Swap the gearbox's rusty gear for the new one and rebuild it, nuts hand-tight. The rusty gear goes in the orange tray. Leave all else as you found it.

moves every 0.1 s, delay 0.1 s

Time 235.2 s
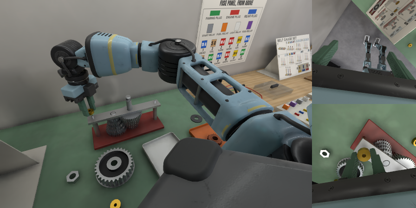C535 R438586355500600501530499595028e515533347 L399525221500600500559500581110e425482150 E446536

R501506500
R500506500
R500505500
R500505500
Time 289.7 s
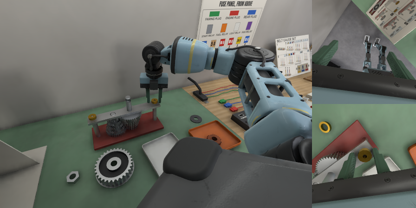C535 R498592383500600501595500531039e569539351 L399526222500600500559500581110e424483150 E446536

R500499500500464499500
R500500499500486500500
R500501500500497500500
R500500500500500500461
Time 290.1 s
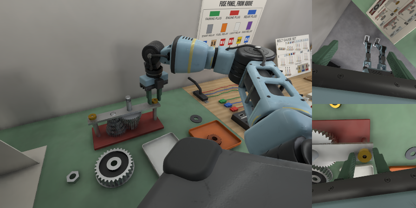C535 R498592383500600501580500560039e570539351 L399526222500600500559500581110e424482150 E446536

R500500500
hold
hold
R499500499500501500500
R499500499500519500500
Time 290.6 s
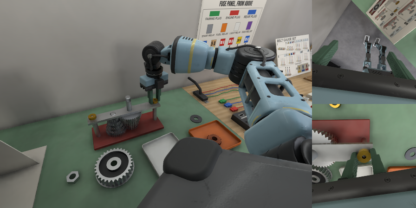C535 R498592383500600502581499559028e570539351 L399526222500600500559500581110e424482150 E446536

R499500499500541501500
R499500499500552501500e500497500 Le500501500
R499500499500555501500
R499500499500555501500
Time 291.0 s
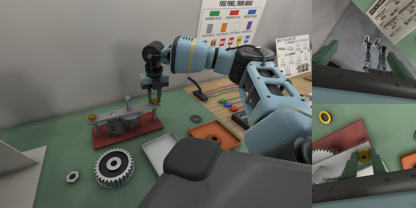C535 R498592383500600502600500503028e569538351 L399526222500600500559500581110e424482150 E446536

R499500499500555501500
R498500499500555502500
R498500499500556502500e501498500
R498500499500556502500
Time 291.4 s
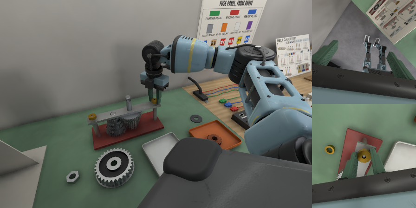C535 R498592383501600501570500428028e569538351 L399525222500600500559500581110e424482150 E446536

R498500500501555501500
R498500500501555501500
R498500500501556501500e501497499 Le500501500
R499500500500556501500
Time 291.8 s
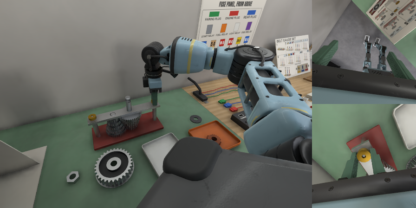C535 R498593383501600501483501401027e569538351 L398526222500600500559500581110e424483150 E446536

R499500500501555502500
R499500500501554501500
R499500499500555501500e501498500 Le500501500
R499500499500555501500
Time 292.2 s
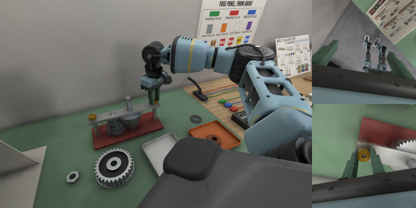C535 R498592383500600501416501446027e569537351 L399526222500600500559500581110e424483150 E446536

R499500499500555501500
R499500499500555501500
R499500499501554501500e500498499
R499500499501554501500
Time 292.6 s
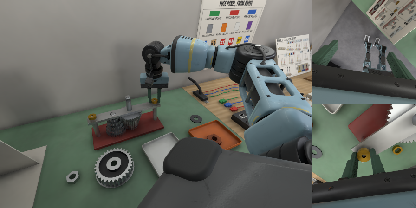C536 R498592383500600501401500516027e569537351 L399526222500600500559500581110e424482150 E446536

R498500499500555501500
R498500499500555502500
R498500499500554502500e501498499 Le500501500
R498500499500555502500
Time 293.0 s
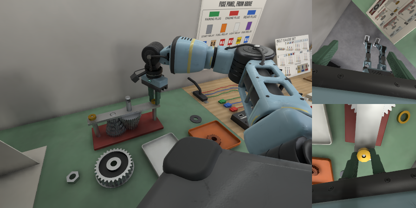C535 R498593383501600501445500584027e569537351 L398526222500600500559500581110e424483150 E446536

R498500499501553502500
R498500500501536501500
hold
R497500500501503501500
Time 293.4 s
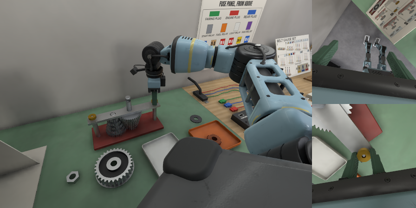C535 R498593383501600501506499600027e569537351 L398526222500600500559500581110e424483150 E446536

hold
hold
R499500500500500500500
hold
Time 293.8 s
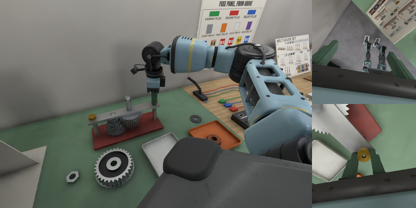C535 R498593383501600501507499600027e569537351 L398526222500600500559500581110e424483150 E446536

hold
R499500500
R500500500500500500500
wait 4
R500500500500500500512
hold
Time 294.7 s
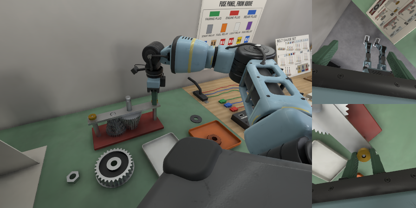C535 R499593383501600501508499600039e569537351 L399526222500600500559500581110e424483150 E446536

hold
hold
R499500500500489501500
R498500500500469501500
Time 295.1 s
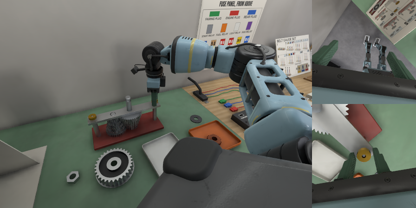C535 R498593383500600501494499600039e570537351 L399526222500600500559500581110e424483150 E446536

R499500500500454500500
R500500500501448499500
R500500500500446499500e500500501
R500500500500446499500
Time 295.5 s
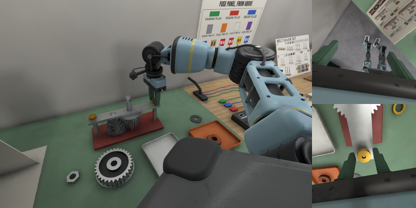C535 R498593383500600501425499566039e569538351 L398526222500600500559500581110e424483150 E446536

R499500500500446500500
R500501500500445500500e500500501
R500500500500445499500
R500500500500445499500
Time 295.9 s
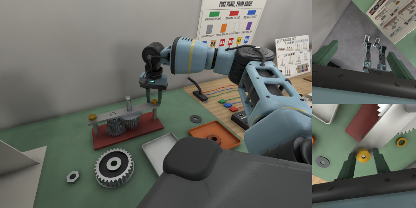C535 R498593383500600501400500500039e569539351 L398526222500600500559500581110e424483150 E446536

R500500500500446499500
R500500500500446500500e501499500
R500500500500445500500
R500500500500445499500
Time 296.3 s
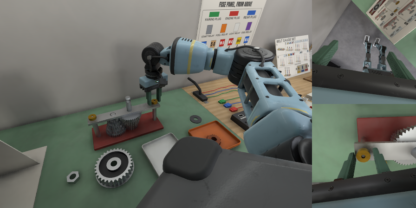C535 R497594383499600501433501426039e569539351 L398527222500600500559500581110e424483150 E446536

R500501500500446499500
R500500500500446499500e500498500 Le500501500
R501500500500445499500
R500499500499445500500
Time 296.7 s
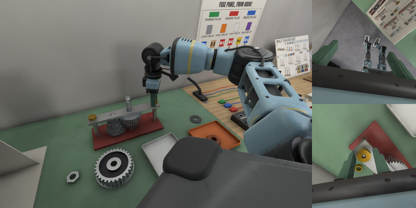C535 R498593383500600502520501402039e569539351 L398527222500600500559500581110e424483150 E446536

R500500500499445500500
R500500500500445499500
R500500500500446499500e500498500
R500500500500446499500
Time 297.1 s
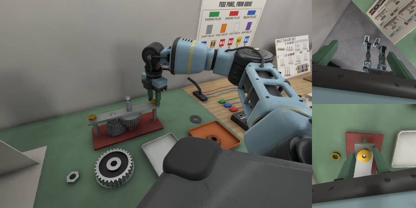C535 R498594383500600501580501440039e569540351 L398527222500600500559500581110e424483150 E446536

R500500500500445500500
R500501500500445499500
R500500500500446499500
R500500500500445499500e500498500 Le500501500
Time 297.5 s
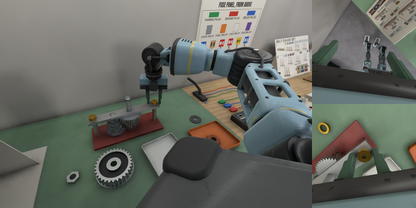C535 R497594383500600501598500518039e569541352 L398527222500600500559500581110e424483150 E446536

R500500500500452500500
R499499500500473500500
hold
hold
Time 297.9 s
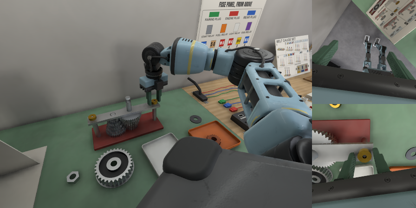C535 R498593383500600501580499560039e569540351 L398527222500600500559500581110e424483150 E446536

R500500500500500500461
hold
hold
hold
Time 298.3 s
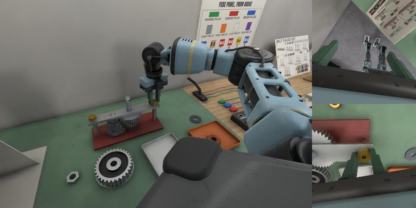C535 R498593383500600502580499560027e569540351 L398527222500600500559500581110e424483150 E446536

R500500499500507500500
R500500499500528500500
R499500499500547501500
R499500499500554501500e499498500 Le500501500
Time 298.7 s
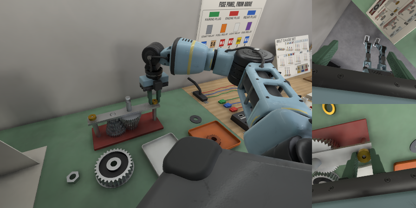C535 R498593383500600501597500526027e569540351 L398527222500600500559500581110e424483150 E446536

R499500499500555501500
R499500499500555501500
R499500499500555502500
R499500499501556502500e502498500
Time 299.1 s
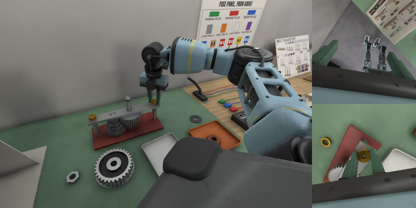C535 R498593383501600501584500446027e569540351 L398526222500600500559500581110e424483150 E446536

R498500499501556502500
R498500500501555502500
R498500500501555502500
R498500500501555502500e502499500
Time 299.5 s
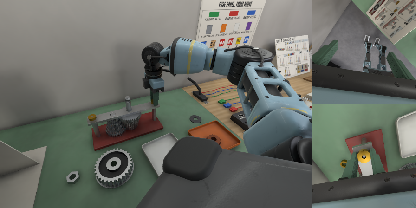C535 R498593383501600500517500401027e569540352 L398527222500600500559500581110e424483150 E446536

R498500500501556501500
R498500500501556501500
R498500500501556501500
R498500500502556501500e502498500
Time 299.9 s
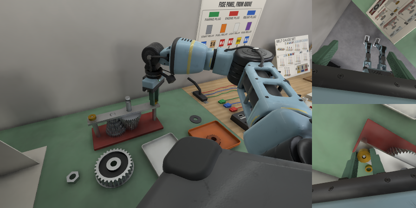C535 R498594383500600500430500428027e569540352 L398527222500600500559500581110e424483150 E446536

R498500501502555501500
R498500501501555501500
R498500501501556501500e500498500 Le500501500
R499500501501556501500
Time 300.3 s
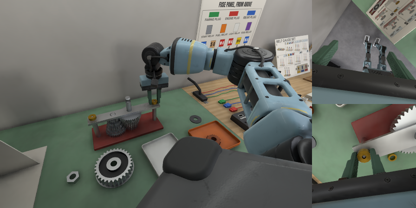C535 R498593383500600500400500493027e569539351 L398527222500600500559500581110e424483150 E446536

R499500501501555501500
R499500501501555501500
R499500501501555501500e501498500
R499500501501556501500
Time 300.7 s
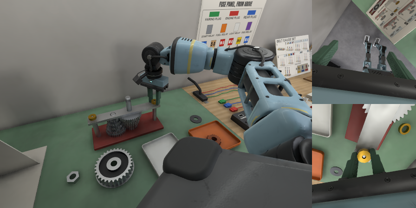C535 R498594383500600500428500569027e569539351 L398527222500600500559500581110e424483150 E446536

R499500501501555501500
R499500501501554501500
R500500500501548501500e502498499 Le500501500
R500500500502528501500
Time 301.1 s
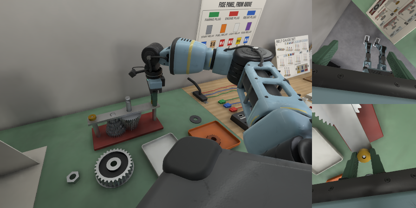C535 R498594383500600500498500600027e569538351 L398527222500600500559500581110e424483150 E446536

hold
R500500500501501500500
hold
R500500500501500500512
hold
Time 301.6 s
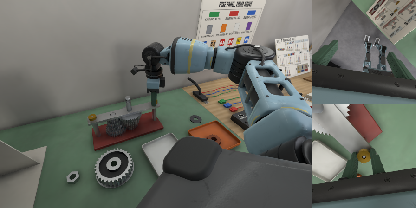C535 R498594383500600501506499600027e569538351 L398527222500600500559500581110e424483150 E446536

hold
hold
R500500500500493500500
R500500500500474500500
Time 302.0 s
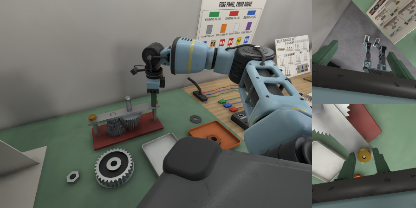C535 R498594383500600501502499600039e569538351 L398527222500600500559500581110e424483150 E446536

R500500500500456499500
R500501500500449499500
R499500500500448499500
R500500500500448499500e500498500
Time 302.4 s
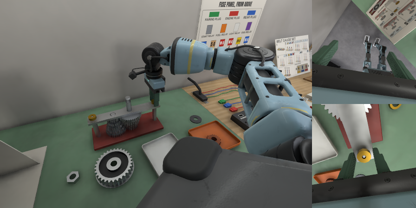C535 R498594383500600501436499577039e569539351 L398527222500600500559500581110e424483150 E446536

R500500500500448500500
R500500500500449500500
R501501500500449499500
R500499500500448499500
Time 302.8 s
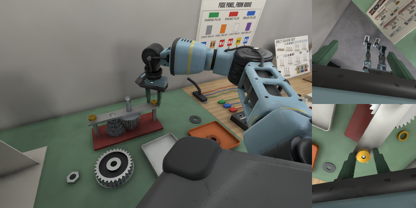C535 R497594383500600501400500509039e569540352 L398527222500600500559500581110e424483150 E446536

R500500500500448499500e500498500 Le500501500
R500500500500448500500
R499500500500448500500
R500500500500448499500
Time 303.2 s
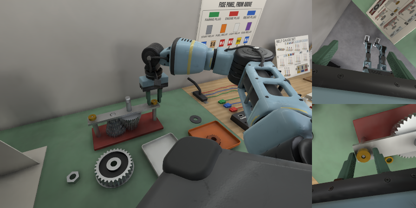C535 R498594383500600501424501435039e569539352 L398527222500600500559500581110e424483150 E446536

R500500501500449499500
R500500500500449499500e500498500 Le500501500
R500500500500448500500
R500500500500448500500
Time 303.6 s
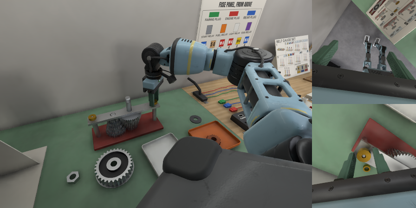C535 R498594383500600502482502402039e569539351 L398527222500600500559500581110e424483150 E446536

R501500500500448499500
R500500500500448499500
R500500500499448499500e500498501
R500500500499448499500
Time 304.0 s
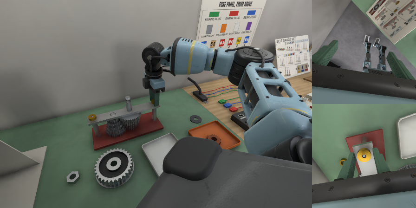C535 R498594383500600501557501418039e569539351 L398526222500600500559500581110e424483150 E446536

R499499500500455500500
R500500500500475500500
R501501500500492500500
hold
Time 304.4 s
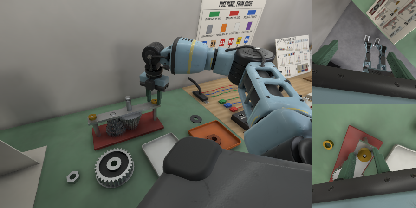C535 R498593383500600501591501458039e570539351 L398526222500600500559500581110e424483150 E446536

R500500500500501500461
hold
hold
hold
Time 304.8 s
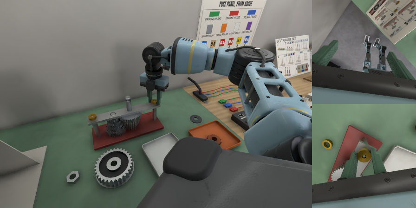C535 R498593383500600501590501457029e569539351 L398526222500600500559500581110e424483150 E446536

hold
hold
R499500500500521500500
R499500500500542500500e499498501
R499500500500549501500
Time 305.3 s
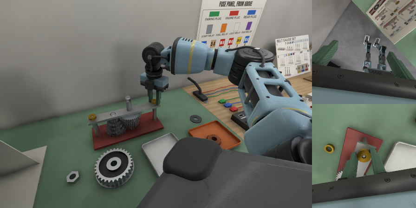C535 R498593383500600501573501432029e569539351 L398526222500600500559500581110e424483150 E446536

R499500500500550501500
R499500500501550501500
R499500500501550501500e500498501
R499500500501550501500
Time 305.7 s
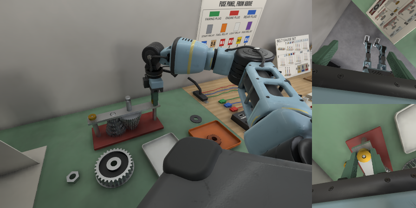C535 R498593383500600501506501400029e569539351 L398526222500600500559500581110e424483150 E446536

R499500500501550501500
R499500500501550501500
R499500500501549501500e501498500
R499500500501550501500
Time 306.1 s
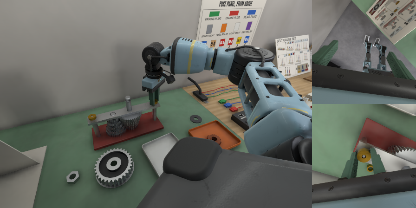C535 R498594383500600501436500423029e569539351 L398526222500600500559500581110e424483150 E446536

R499500500501550501500
R499500500500550500500
R499500500500548500500e499497500 Le500501500
R499500500500536501500
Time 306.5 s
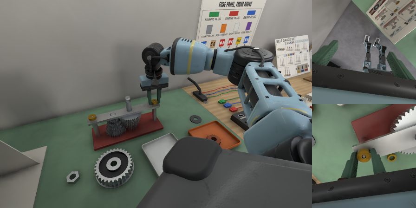C535 R498594383500600501400500494029e569539351 L398526222500600500559500581110e424483150 E446536

R499500500500522501500
R499500500501517501500
R499500500501516501500
R499500500500516501500
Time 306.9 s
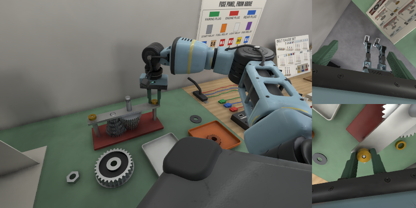C535 R498594383500600501402500521029e569538351 L398526222500600500559500581110e424483150 E446536

R499500500500515501500
R499500500500515501500
R499500500500515501500
R499500500500516501500
